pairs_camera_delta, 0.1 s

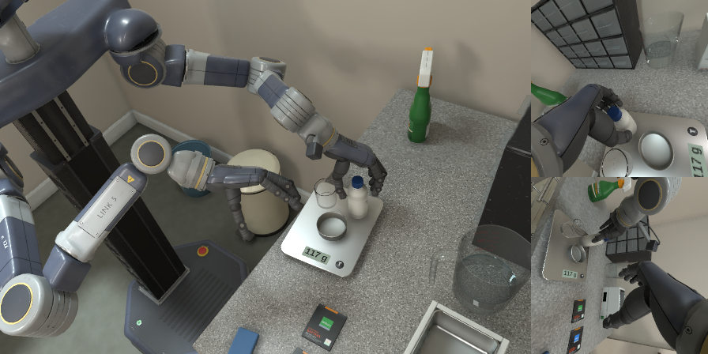R 7 74 804, 50 84 19, 85 -53 8, 90, tips 15 -5 125, 21 99 126, 3 99 125, -12 99 122, -27 96 107. L 200 31 942, 17 82 55, -99 14 9, 52, tips 15 -13 125, 21 -80 125, 4 -80 126, -12 -80 122, -27 -83 109. Camera 1767, -17 -64 -75

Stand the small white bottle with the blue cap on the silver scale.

R: position x=+0 y=+0 z=+0 grip=-1 thumb thumb_x=+0 thumb_y=+0 thumb_z=+0 index index_x=+0 index_y=+0 index_z=+0 middle middle_x=+0 middle_y=+0 middle_z=+0 ring ring_x=+0 ring_y=+0 ring_z=+0 little little_x=-1 little_y=+3 little_z=-1 | L: position x=-6 y=-25 z=-17 rotation rx=+0.0 ry=+0.2 rz=+0.2 grip=+12 thumb thumb_x=+0 thumb_y=+6 thumb_z=+0 index index_x=+0 index_y=-6 index_z=+0 middle middle_x=+0 middle_y=-6 middle_z=+0 ring ring_x=+0 ring_y=-6 ring_z=+0 little little_x=+0 little_y=-6 little_z=+0
